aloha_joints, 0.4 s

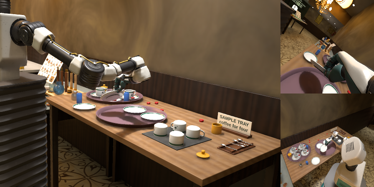R joints 12 61 84 125 -80 -77, 429 -374 959, 17 47 -87, 30 82 50, 0, tips 14 42 123, 21 54 125, 5 52 125, -10 43 56, -22 42 50. Torso joints 369. Base. Camera -956 -1320 1320, 85 49 -22, 51 -86 5
[0.209, 1.067, 1.469, 2.175, -1.392, -1.340, 0.00, 0.014, 0.042, 0.123, 0.021, 0.054, 0.125, 0.005, 0.052, 0.125, -0.010, 0.043, 0.056, -0.022, 0.042, 0.050, 0.369, 0.000, 0.000, 0.000]

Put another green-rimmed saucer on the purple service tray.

[0.221, 0.934, 1.323, 2.068, -1.444, -1.467, 0.00, 0.014, 0.064, 0.112, 0.020, 0.039, 0.118, 0.005, 0.036, 0.114, -0.010, 0.043, 0.056, -0.021, 0.041, 0.051, 0.369, 0.000, 0.000, 0.000]
